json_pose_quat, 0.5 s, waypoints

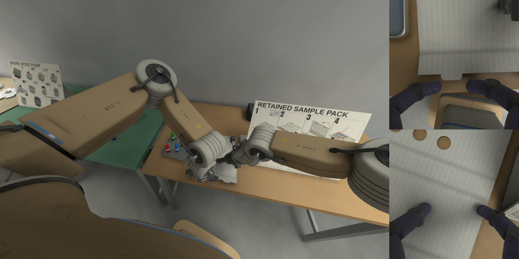R 462 39 18, 36 21 -91, 51 -86 0, 62, tips 0 -40 147, 0 39 147. L 332 121 17, 26 6 -96, 22 -98 0, 29, tips 0 23 130, 0 -23 131. Base. Camera 92 36 572, 63 31 -71, 44 -90 0
{"right": {"position": [0.462, 0.039, 0.018], "rotation": [0.054, -0.942, -0.258, -0.206], "gripper": 0.062, "thumb": [0.000, -0.040, 0.147], "index": [0.000, 0.039, 0.147]}, "left": {"position": [0.332, 0.121, 0.017], "rotation": [0.014, -0.985, -0.110, -0.133], "gripper": 0.029, "thumb": [0.000, 0.023, 0.130], "index": [0.000, -0.023, 0.131]}, "base": [0.000, 0.000, 0.000]}

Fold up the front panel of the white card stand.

{"right": {"position": [0.461, 0.038, 0.009], "rotation": [0.056, -0.942, -0.262, -0.201], "gripper": 0.061, "thumb": [0.000, -0.039, 0.147], "index": [0.000, 0.039, 0.148]}, "left": {"position": [0.349, 0.123, 0.013], "rotation": [0.015, -0.982, -0.111, -0.150], "thumb": [0.000, 0.022, 0.130]}}
